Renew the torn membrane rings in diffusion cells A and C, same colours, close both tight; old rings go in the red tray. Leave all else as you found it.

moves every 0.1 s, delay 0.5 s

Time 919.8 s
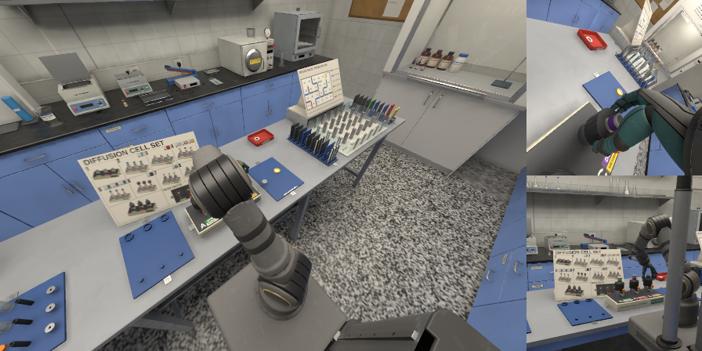C548 R470647378499600501588500548060t512503605i518575606m503575605e478565296

R500501499498548500500
R500501499498530500500
hold
R500500500
hold
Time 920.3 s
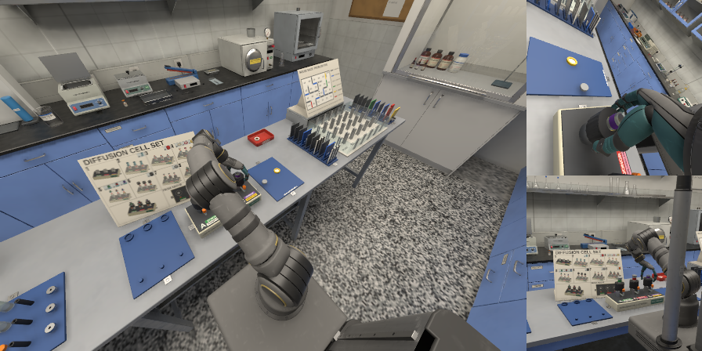C548 R470647377500600501594500465060t512503605i518575606m503575605e471583312

hold
Rt500501500m500498500
R500500500500499500500t500504500i500496500m500495500
R500500500500497500500
R500500500500494500500t500504500i500496500m500495500
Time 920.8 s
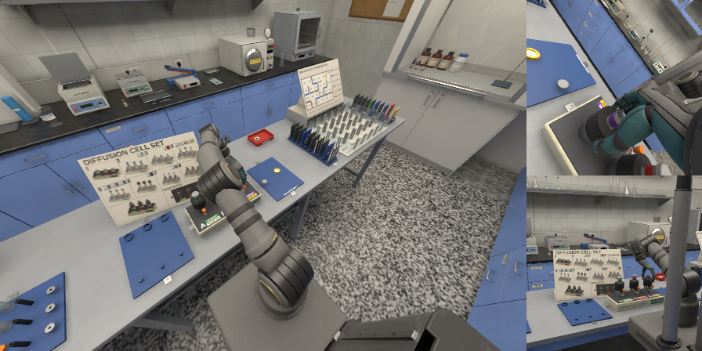C548 R470647377500600500581500442060t512503605i518575606m503575605e473588318

R500499499500488501500t500504500i500496500m500495500
R500499499500480501500t500504500i500500499m500499500
R501499499501464500500t500504500i500501500
R501499500501449500500t500500499i500499500m500499500
R501499499500438500500t500506499i500494500m501496499
R501499499500433499500t500514499i500489500m501493499
